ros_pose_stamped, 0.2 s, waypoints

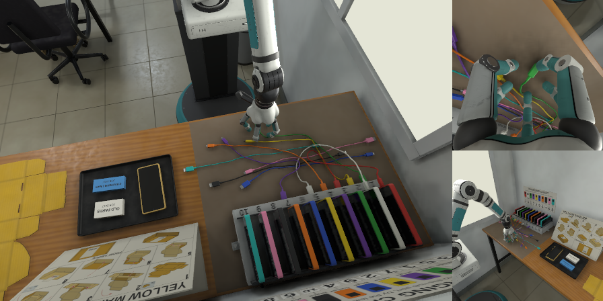R 552 90 841, 10 0 -99, 23 97 3, 61, tips 0 -39 147, 36 -12 145, 22 31 146, -23 31 147, -37 -12 147. Base. Camera 929 -98 1599, -38 6 -92, 20 98 -2
pose: {position: {x: 0.5520, y: 0.0899, z: 0.8409}, orientation: {x: 0.118, y: 0.992, z: 0.008, w: 0.050}}
gripper: {position: 0.0607}
thumb: {thumb_x: 0.0000, thumb_y: -0.0385, thumb_z: 0.1465}
index: {index_x: 0.0357, index_y: -0.0119, index_z: 0.1449}
middle: {middle_x: 0.0225, middle_y: 0.0308, middle_z: 0.1463}
ring: {ring_x: -0.0225, ring_y: 0.0311, ring_z: 0.1466}
little: {little_x: -0.0367, little_y: -0.0117, little_z: 0.1466}
base: {forward: 0.0000, left: 0.0000, turn_left: 0.000}

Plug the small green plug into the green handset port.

pose: {position: {x: 0.5530, y: 0.0902, z: 0.8355}, orientation: {x: 0.118, y: 0.992, z: 0.005, w: 0.045}}
gripper: {position: 0.0518}
thumb: {thumb_x: 0.0000, thumb_y: -0.0339, thumb_z: 0.1465}
index: {index_x: 0.0337, index_y: -0.0108, index_z: 0.1469}
middle: {middle_x: 0.0195, middle_y: 0.0279, middle_z: 0.1463}
ring: {ring_x: -0.0196, ring_y: 0.0272, ring_z: 0.1466}
little: {little_x: -0.0319, little_y: -0.0107, little_z: 0.1466}
base: {forward: 0.0001, left: 0.0000, turn_left: 0.000}
